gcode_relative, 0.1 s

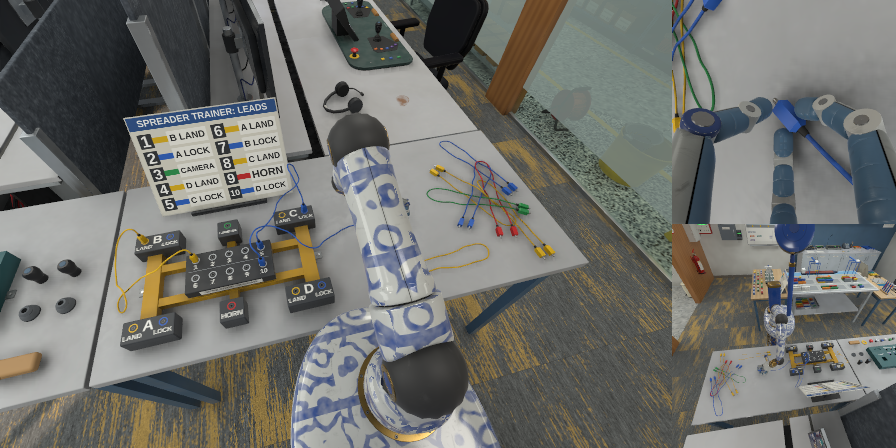R 524 -194 819, -10 -70 -71, 10 70 -71, 23, tips 0 -20 147, 17 9 146, -17 9 146. Base. Camera 11 134 1583, 56 -13 -81, -23 -97 0

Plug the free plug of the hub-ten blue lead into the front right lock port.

G91 G1 X-0.1 Y-0.5 Z-1.4 A0.0 B0.0 C0.0 S23.8
